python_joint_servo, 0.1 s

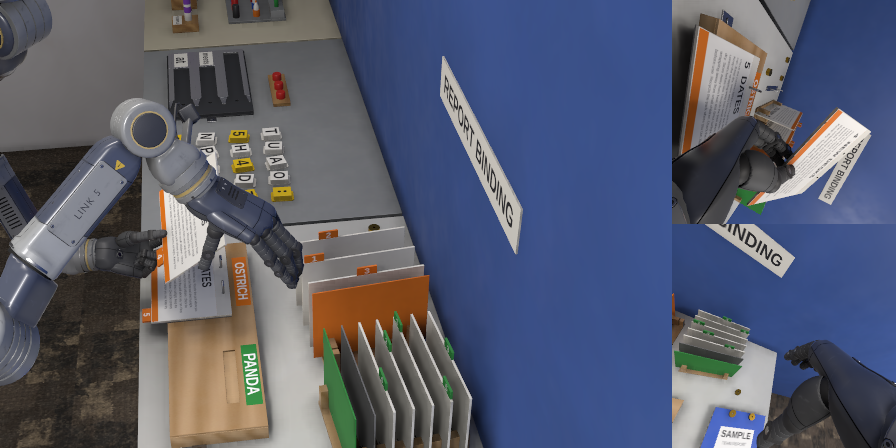R joints 43 72 -57 101 49 -97 39, 539 -203 1318, 0 0 -100, 100 0 0, 96, tips 15 -12 123, 21 106 124, 4 106 125, -13 107 122, -28 104 102. L joints -21 -36 -2 67 30 69 133, 284 228 1032, 78 -24 58, -61 -48 63, 0, tips 15 -40 124, 23 -55 125, 5 -53 125, -10 -43 56, -22 -41 51. Torso joints 833. Base. Camera 779 -1235 2135, -10 81 -58, 99 12 0
right.servo_j([0.745, 1.263, -0.995, 1.761, 0.855, -1.696, 0.673])
right.gripper.move(0.096)
right.move_thumb(0.015, -0.012, 0.123)
right.move_index(0.021, 0.106, 0.124)
right.move_middle(0.004, 0.106, 0.125)
right.move_ring(-0.013, 0.107, 0.122)
right.move_little(-0.028, 0.104, 0.102)
left.servo_j([-0.358, -0.636, -0.035, 1.171, 0.524, 1.197, 2.314])
left.gripper.move(0.000)
left.move_thumb(0.015, -0.040, 0.124)
left.move_index(0.023, -0.055, 0.125)
left.move_middle(0.005, -0.053, 0.125)
left.move_ring(-0.010, -0.043, 0.056)
left.move_little(-0.022, -0.041, 0.051)
torso.move(0.833)
base.move(0.000, 0.000, 0.000)

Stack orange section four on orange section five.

right.servo_j([0.745, 1.263, -0.996, 1.760, 0.855, -1.695, 0.672])
left.servo_j([-0.415, -0.761, -0.042, 1.288, 0.594, 1.020, 2.443])
left.move_thumb(0.016, -0.063, 0.114)
left.move_index(0.021, -0.044, 0.121)
left.move_middle(0.005, -0.043, 0.119)
left.move_little(-0.021, -0.041, 0.051)
